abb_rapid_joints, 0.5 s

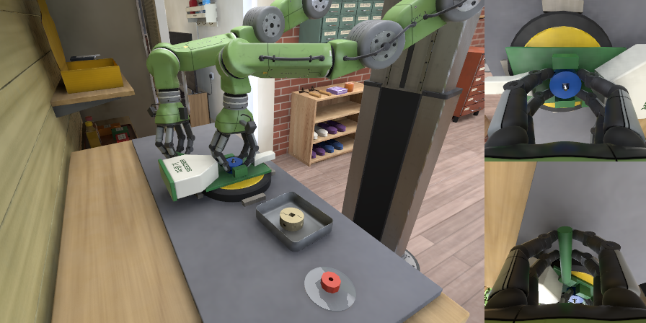R joints 8 37 20 26 162 95 -64, 662 -234 67, 9 18 -98, -90 -42 -16, 16, tips 18 -16 146, 18 16 146, -18 17 146, -18 -16 146. L joints -31 30 17 46 144 107 -11, 567 -83 74, 8 -1 -100, 99 -15 8, 34, tips 19 25 146, 18 -25 146, -18 -25 146, -18 25 146. Torso joints 816. Base. Camera 893 444 411, -49 -73 -48, -82 57 -3
T_ROB_R: MoveAbsJ [8.1,37.3,20.3,25.5,162.3,95.2,-64.1], vmax, fine, tool0;
T_ROB_R: g_MoveTo 16.4;
T_ROB_R: Set_thumb [18.4,-15.9,146.3];
T_ROB_R: Set_index [18.4,16.5,146.2];
T_ROB_R: Set_middle [-18.4,16.8,146.3];
T_ROB_R: Set_ring [-18.4,-16.4,146.3];
T_ROB_L: MoveAbsJ [-30.9,30.2,16.6,45.9,144.2,106.7,-11.4], vmax, fine, tool0;
T_ROB_L: g_MoveTo 34.3;
T_ROB_L: Set_thumb [18.6,25.3,146.2];
T_ROB_L: Set_index [18.4,-25.0,146.3];
T_ROB_L: Set_middle [-18.4,-25.0,145.9];
T_ROB_L: Set_ring [-18.4,25.4,146.2];
Set_torso [815.9];
Set_base [0.0,0.0,0.0];

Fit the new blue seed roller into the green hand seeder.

T_ROB_R: MoveAbsJ [8.1,36.8,20.9,25.8,162.0,95.6,-64.2], vmax, fine, tool0;
T_ROB_R: g_MoveTo 1.8;
T_ROB_R: Set_thumb [18.4,-7.2,143.0];
T_ROB_R: Set_index [19.4,3.4,141.1];
T_ROB_R: Set_middle [-17.4,4.8,142.3];
T_ROB_R: Set_ring [-17.4,-3.4,141.3];
T_ROB_L: MoveAbsJ [-29.8,26.2,23.8,50.0,138.9,117.0,-17.6], vmax, fine, tool0;
T_ROB_L: g_MoveTo 39.3;
T_ROB_L: Set_thumb [18.6,27.2,146.2];
T_ROB_L: Set_index [18.4,-26.9,146.3];
T_ROB_L: Set_middle [-18.4,-26.9,145.9];
T_ROB_L: Set_ring [-18.4,27.4,146.2];
Set_base [0.2,-0.1,0.0];
